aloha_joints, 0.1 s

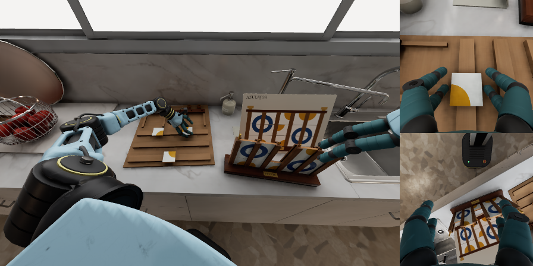R joints -37 135 68 110 -50 95 150, 380 -158 1307, 0 0 -100, 0 100 0, 112, tips 19 -66 131, 19 66 131, -19 66 131, -19 -66 131. L joints 36 64 -48 74 109 -56 22, 537 370 963, 34 -51 -79, -83 -55 0, 66, tips 18 41 131, 19 -41 131, -19 -42 131, -19 41 131. Torso joints 833. Base. Head 32 49. Camera 120 42 1531, 56 34 -75, 52 -85 0
[0.627, 1.125, -0.844, 1.292, 1.896, -0.980, 0.381, 0.59, 0.018, 0.041, 0.131, 0.019, -0.041, 0.131, -0.019, -0.042, 0.131, -0.019, 0.041, 0.131, -0.648, 2.364, 1.191, 1.925, -0.880, 1.650, 2.619, 1.00, 0.019, -0.066, 0.131, 0.019, 0.066, 0.131, -0.019, 0.066, 0.131, -0.019, -0.066, 0.131, 0.833, 0.000, 0.000, 0.000, 0.550, 0.849]

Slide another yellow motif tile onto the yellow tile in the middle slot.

[0.625, 1.127, -0.843, 1.295, 1.897, -0.979, 0.382, 0.58, 0.018, 0.039, 0.131, 0.019, -0.039, 0.131, -0.019, -0.039, 0.131, -0.019, 0.039, 0.131, -0.648, 2.364, 1.191, 1.925, -0.880, 1.650, 2.619, 1.00, 0.019, -0.066, 0.131, 0.019, 0.066, 0.131, -0.019, 0.066, 0.131, -0.019, -0.066, 0.131, 0.833, 0.000, 0.000, 0.000, 0.550, 0.849]
